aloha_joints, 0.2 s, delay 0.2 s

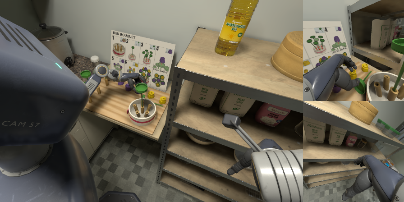R joints 71 93 -51 121 81 -94 61, 422 -241 285, 9 14 -99, 98 -18 7, 96, tips 15 -12 123, 21 106 124, 4 106 125, -13 107 122, -28 104 102. L joints 83 37 -57 96 78 -68 -6, 503 321 104, 25 -58 -77, -96 -4 -28, 28, tips 15 -25 124, 24 -68 125, 6 -68 125, -10 -40 66, -21 -39 59. Torso joints 620. Base. Camera 97 -196 699, 47 50 -72, 75 -66 3
[1.445, 0.650, -0.991, 1.679, 1.366, -1.186, -0.104, 0.29, 0.015, -0.025, 0.124, 0.024, -0.068, 0.125, 0.006, -0.068, 0.125, -0.010, -0.040, 0.066, -0.021, -0.039, 0.059, 1.234, 1.626, -0.891, 2.112, 1.415, -1.647, 1.060, 1.00, 0.015, -0.012, 0.123, 0.021, 0.106, 0.124, 0.004, 0.106, 0.125, -0.013, 0.107, 0.122, -0.028, 0.104, 0.102, 0.620, 0.000, 0.000, 0.000]

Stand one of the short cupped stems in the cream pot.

[1.345, 0.812, -0.993, 1.604, 1.420, -1.293, -0.236, 0.29, 0.015, -0.025, 0.124, 0.024, -0.068, 0.125, 0.006, -0.068, 0.125, -0.010, -0.040, 0.066, -0.021, -0.039, 0.059, 1.234, 1.626, -0.890, 2.112, 1.416, -1.648, 1.060, 1.00, 0.015, -0.012, 0.123, 0.021, 0.106, 0.124, 0.004, 0.106, 0.125, -0.013, 0.107, 0.122, -0.028, 0.104, 0.102, 0.620, 0.000, 0.000, 0.000]
